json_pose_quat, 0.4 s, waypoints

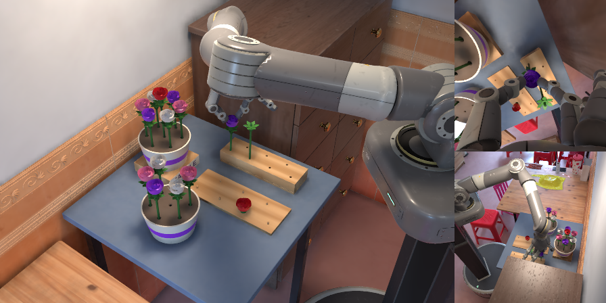R 388 -454 958, -3 -1 -100, -97 -23 4, 21, tips 0 -20 175, 30 121 160, 0 24 179, -30 121 160. Base. Camera 574 713 1827, -11 -75 -65, -99 15 0
{"arm": {"position": [0.388, -0.454, 0.958], "rotation": [0.016, 0.783, -0.622, -0.010], "gripper": 0.021, "thumb": [0.000, -0.020, 0.175], "index": [0.030, 0.121, 0.160], "middle": [0.000, 0.024, 0.179], "ring": [-0.030, 0.121, 0.160]}, "base": [0.000, 0.000, 0.000]}

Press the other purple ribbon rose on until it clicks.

{"arm": {"position": [0.389, -0.453, 0.953], "rotation": [0.015, 0.783, -0.622, -0.012], "gripper": 0.006, "thumb": [0.000, -0.016, 0.174], "index": [0.030, 0.111, 0.167], "middle": [0.000, 0.015, 0.177], "ring": [-0.030, 0.111, 0.167]}}
